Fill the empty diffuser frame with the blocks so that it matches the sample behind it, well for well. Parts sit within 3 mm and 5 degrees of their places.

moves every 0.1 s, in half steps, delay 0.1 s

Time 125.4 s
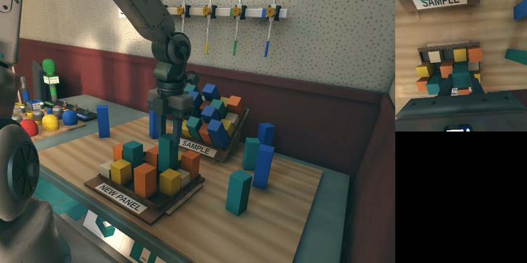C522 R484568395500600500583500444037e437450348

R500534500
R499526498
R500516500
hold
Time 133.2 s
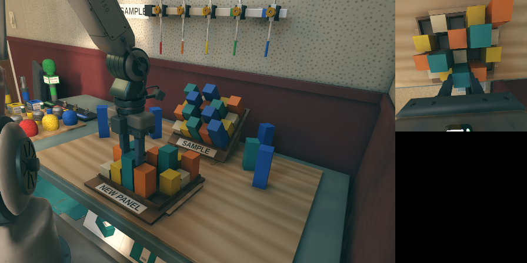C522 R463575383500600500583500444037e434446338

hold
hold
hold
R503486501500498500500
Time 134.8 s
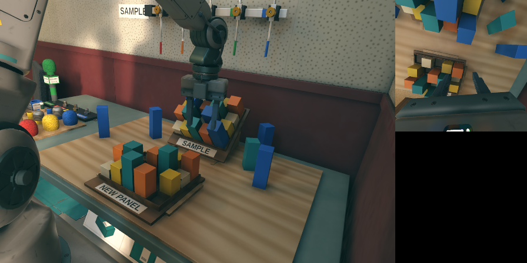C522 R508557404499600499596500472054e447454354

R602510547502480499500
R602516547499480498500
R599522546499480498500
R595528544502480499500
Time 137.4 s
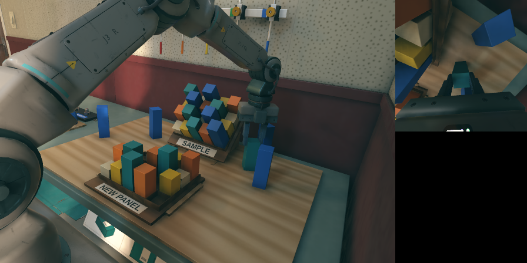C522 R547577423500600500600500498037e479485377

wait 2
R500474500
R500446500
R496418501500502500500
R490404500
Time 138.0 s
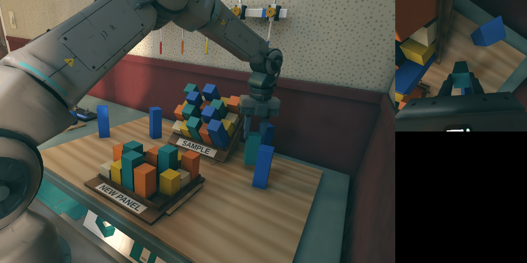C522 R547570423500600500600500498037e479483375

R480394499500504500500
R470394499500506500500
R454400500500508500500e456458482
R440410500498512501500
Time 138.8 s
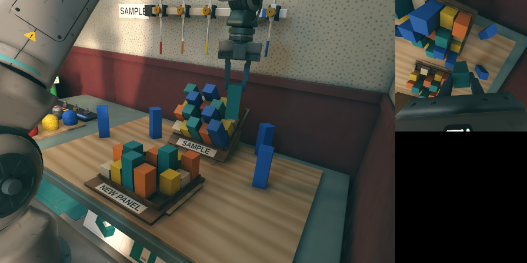C522 R525534422500600500599500483037e461464365

R392496501500522500500
R391508499499522503500
R392520498499520503500
R396528501500520500500e444480475
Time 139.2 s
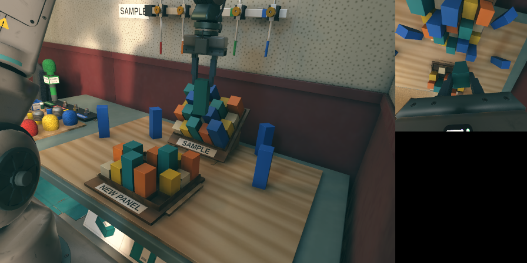C522 R502533422500600500595500468037e447456358

R396536501500520500500e445486480
R396540501500520500500
R401548500501518502500
R406552501501518502500
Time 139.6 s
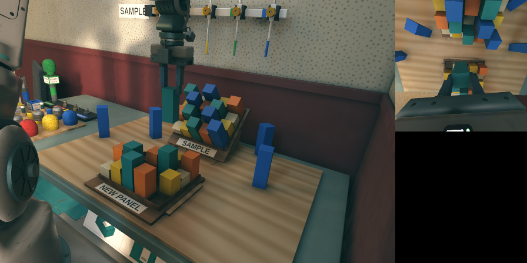C522 R477543422500600500588500453037e434452352

R421552501500516500500
R437550500498512501500
R463544499
R486538500500504500500
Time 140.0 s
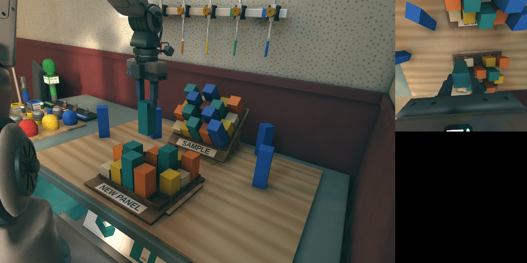C522 R464553422500600500584500445037e429453352

R496524501
R498512501
hold
hold
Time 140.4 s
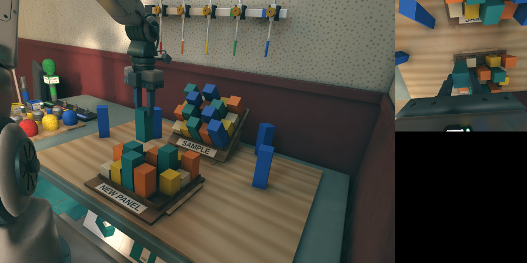C522 R463557422500600500583500444037e428454354

hold
R500522500
R500546500500498500500
R500560500e494520531
R500560500e495522532
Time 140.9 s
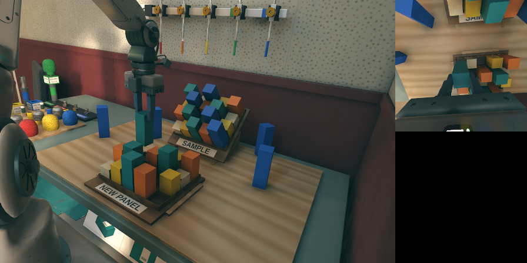C522 R463562422500600500583500445037e428456356

R500548500e498518526
R500536500e501514519
R500526500e500510514
R500522500e501508512
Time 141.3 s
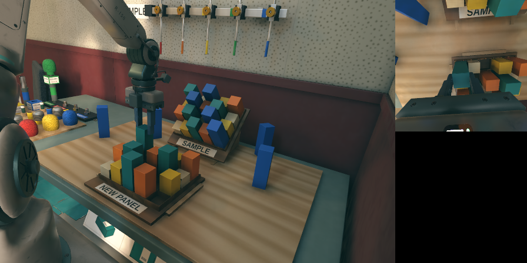C522 R463572422500600500583500445037e428460362

R500512500e500506507
hold
hold
hold
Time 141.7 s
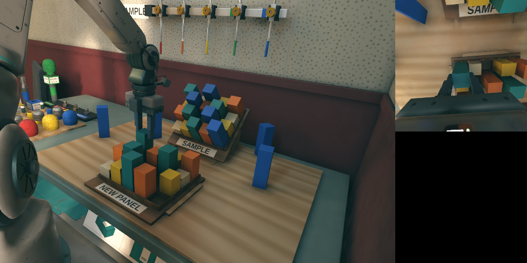C522 R463575422500600500583500445037e428461364

R500504500500500500517
hold
hold
hold
R502488499
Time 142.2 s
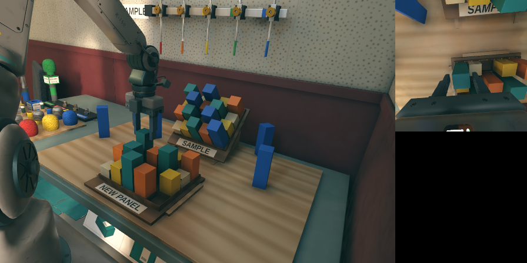C522 R463576422500600500583500445054e428461364

R500468500
R500454514500504500500
R500448539500510500500
R502456567500516500500
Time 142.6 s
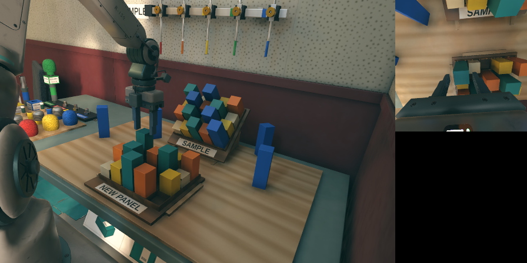C522 R463569424500600500582500443054e427459362

R501468587500522500500
R503480597500526500500
R504488601500526500500
R501494601501526502500
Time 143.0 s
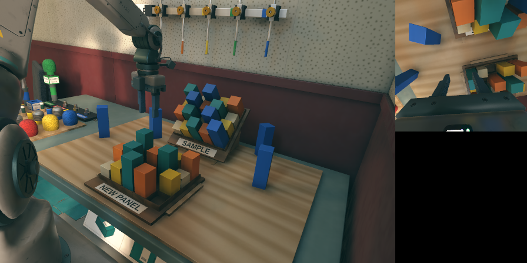C522 R464563440500600500573499432054e427466370

R501498601503526501500e509574566
R502504595502526499500
R502508588502522499500
R503512568501518502500
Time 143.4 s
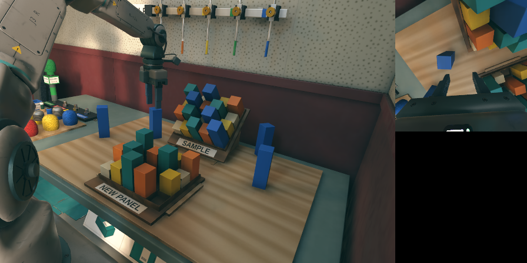C522 R464562461500600499559499419054e429481384

R502516545501512502500
R500516524502506499500
R500510510502502499500
hold
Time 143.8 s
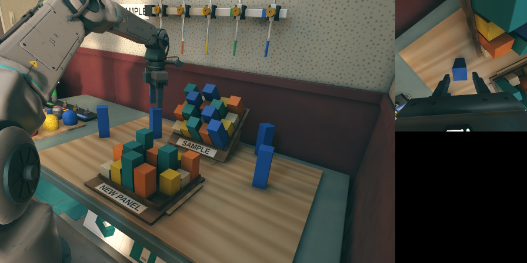C522 R464565472500600499551499414054e433493391

hold
R500500500
hold
hold
R501512502
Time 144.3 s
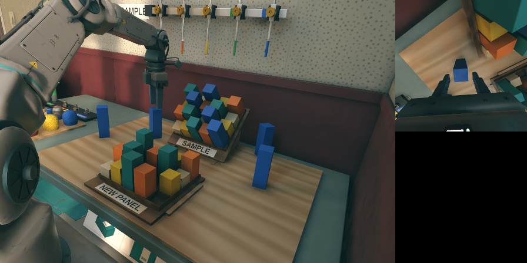C522 R464566472500600500551500414054e434493391

R501524502
R500530500500502500500
R500526500
R500518500
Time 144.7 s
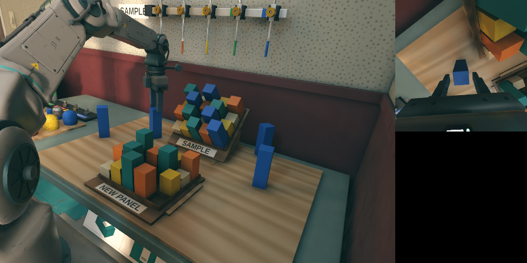C522 R464570473500600500550500414054e433494392

hold
hold
R500500500500500500468
R500500500
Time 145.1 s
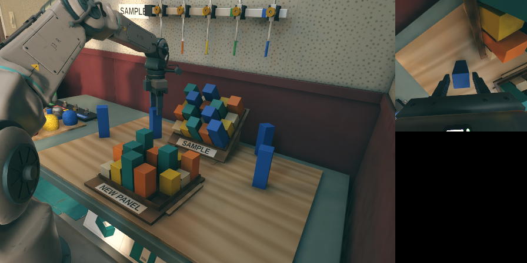C522 R464572473500600500550500413054e433495392

hold
hold
hold
hold
hold
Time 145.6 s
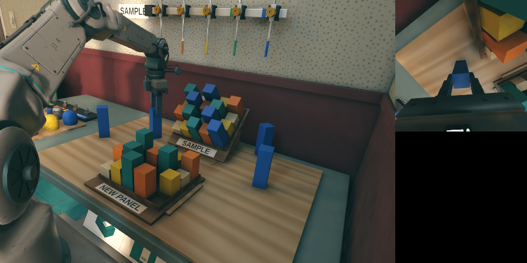C522 R464572473500600500550500413037e433495392

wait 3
R504478488500496500500
R508452473500494500500
R514432447500490500500
R520428426500486500500
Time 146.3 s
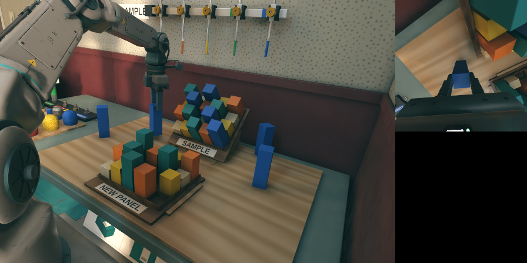C522 R465566469500600500553500415037e433491390

R523428414500482500500e486412437
R525432408498480501500e488418433
R527438404498480501500
R528442403499480498500
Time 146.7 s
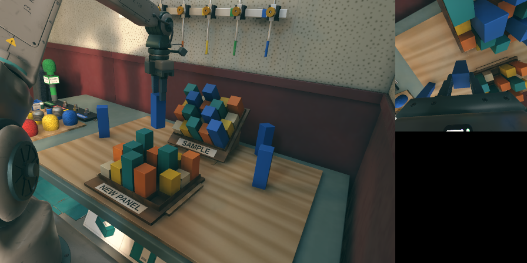C522 R470552451500600501564501423037e430473377

R528446399499480498500
R528450399498478501500
R529456398498478501500
R529462398500478500500
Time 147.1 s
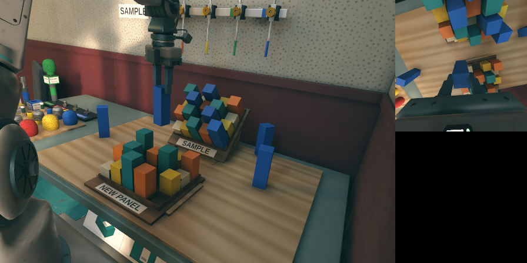C522 R476541430500600500575501434037e432457360

R525478408499480498500
R521496425497484499500
R514518457
R506530481500496500500
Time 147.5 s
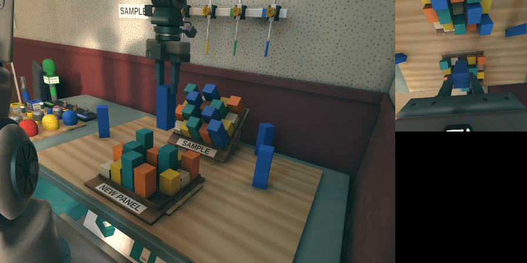C522 R481538412500600500583500444037e436448343

R502526496
R500514500500500500500
hold
hold
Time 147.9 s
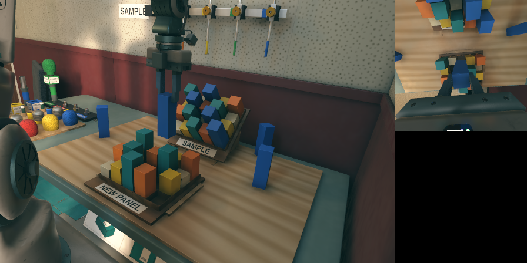C522 R481542411500600500583500445037e436448343

hold
hold
R500524500
R500548500
R500570500e493518536
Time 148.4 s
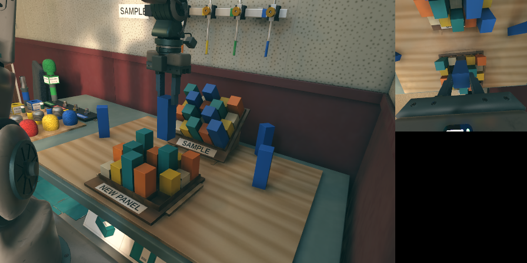C522 R481546411500600500583500445037e436448344

R500576500
R500576500
R500568500
R500550500
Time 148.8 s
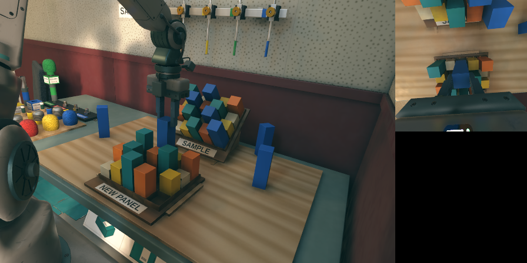C522 R481561411500600500583500445037e436453352

R500536500
R500526500
R500522500
R500514500
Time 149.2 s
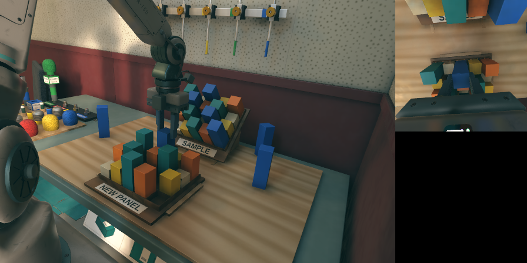C522 R481569411500600500583500444037e436455357

hold
hold
hold
R500502500500500500517
hold
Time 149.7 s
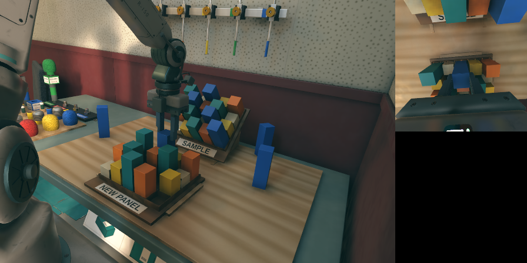C522 R481570411500600500583500444037e437456358

hold
hold
R500488500
R502468499
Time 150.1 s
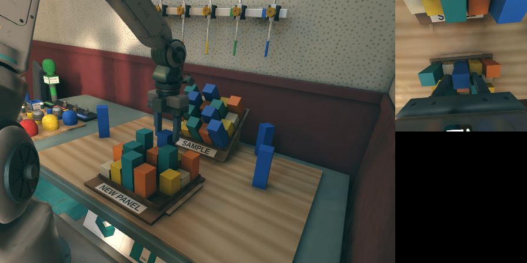C522 R481570411500600500583500444054e437456358

R521452495500498500500
R554452490500496500500
R585462486500494500500e530500501
R601474482499494498500
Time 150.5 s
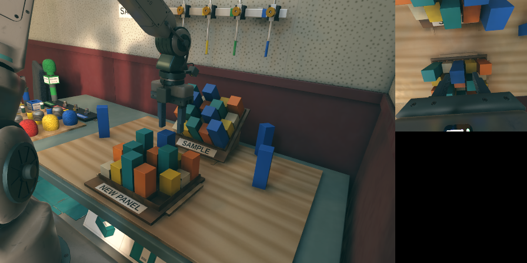C522 R486562410500600500584500446054e439454354

R609484482499494498500
R613490481500492500500
R615496480500492500500
R613500481500494500500
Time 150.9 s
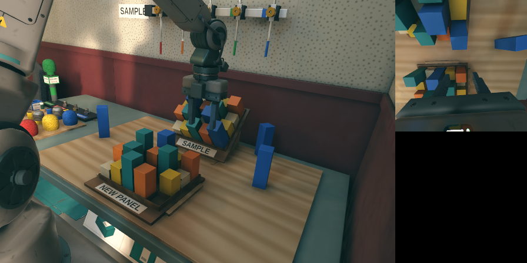C522 R509558406500600500587500450054e449456358

R611506482500494500500
R610510480500492500500e566538525
R606512481499492498500
R598516484499494498500
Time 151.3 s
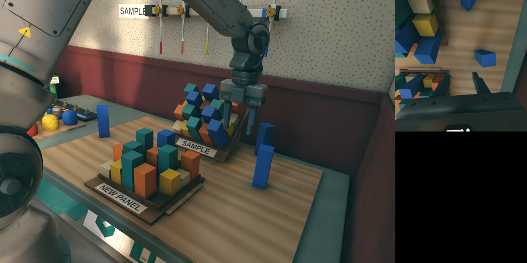C522 R533559402499600500589501455054e463463363

R579524487502496499500
R554528490502498499500
R525524495
R509514499
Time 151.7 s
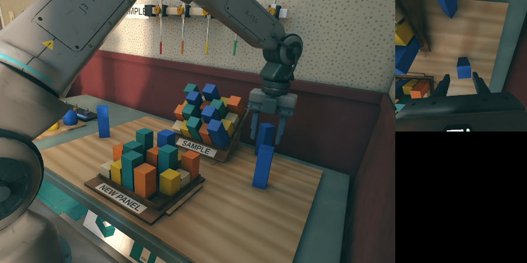C522 R550564399500600500591500458054e475471366

hold
R500500500500498500500
hold
hold
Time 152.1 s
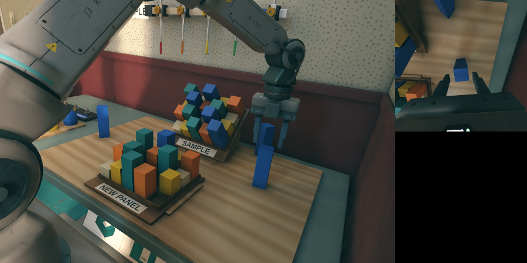C522 R551565399500600500591500458054e477472366

hold
R500512500
R502526499500498500500
R502532499500496500500
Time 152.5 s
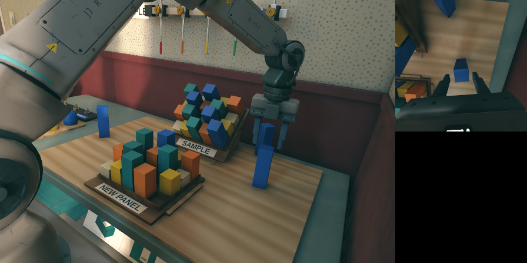C522 R551567399500600500591500459054e477472366

R500528500
R499516498
R499508498
R500502500
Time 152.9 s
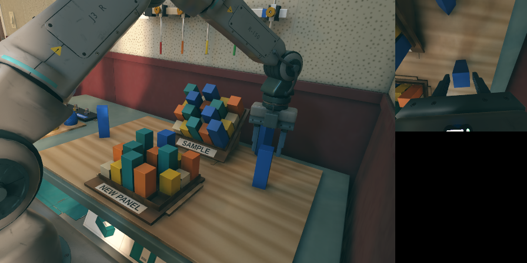C522 R551572399500600500592500460054e478474368

hold
R500498500500500500468
hold
hold
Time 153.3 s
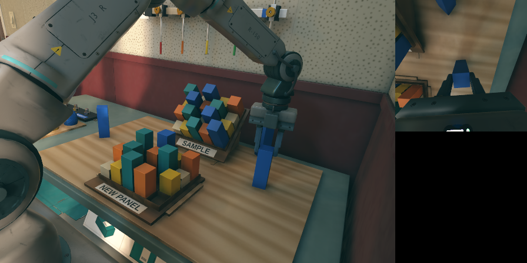C522 R551572399500600500592500460037e478474368

hold
hold
R500500500
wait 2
R493482497
R484464494500502500500
R457450483500504500500
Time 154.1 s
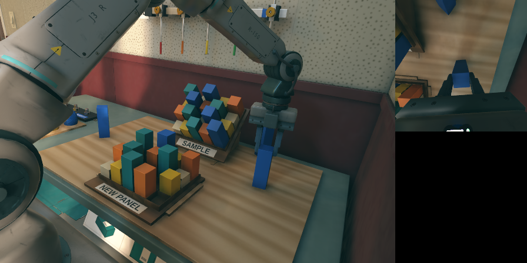C522 R550571399500600500592500460037e478473367

R430450472500506500500e436444471
R413450465500506500500
R408452464500506500500
R406456462498506501500
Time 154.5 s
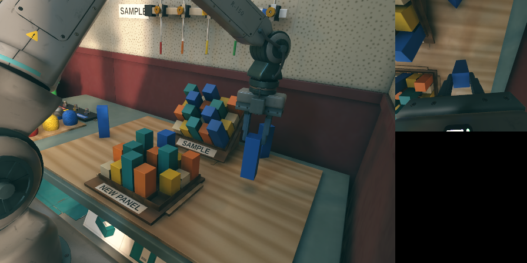C522 R538561394500600500590500457037e466462361

R402458460498508501500
R401460461498508501500
R400462459501508502500
R402464460501508502500
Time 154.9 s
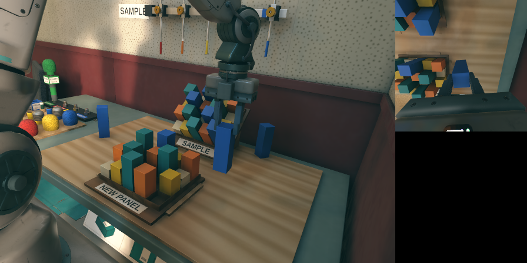C522 R517552386501600500588499452037e452450345

R401466458498506501500
R401470461498506501500
R404476462498508501500
R416484465
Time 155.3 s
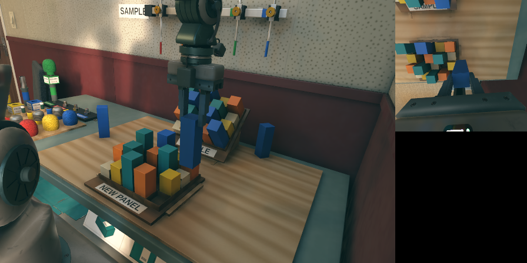C522 R496545377501600500585500448037e445442321

R433494473501504502500
R458510485501504502500
R481524494
R496522501
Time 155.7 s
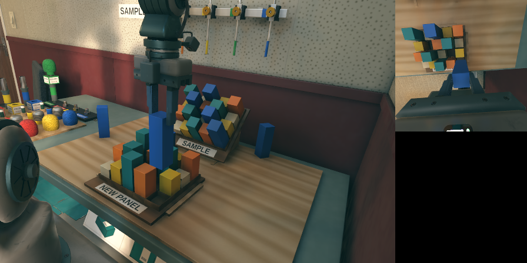C522 R482543371500600501583500445037e446441303

R498512501
hold
R500500500
hold
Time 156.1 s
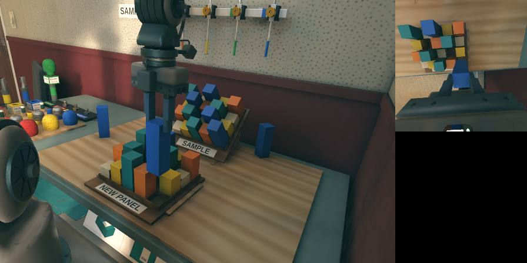C522 R481547371500600500583500444037e446441305

hold
R502526499
R502556499
R500576500
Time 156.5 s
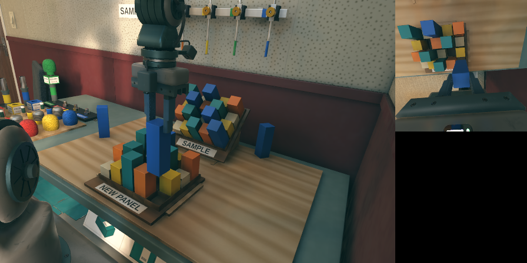C522 R481549371500600501583500445037e446441307

R498576501
R500564500
R500546500
R502534499
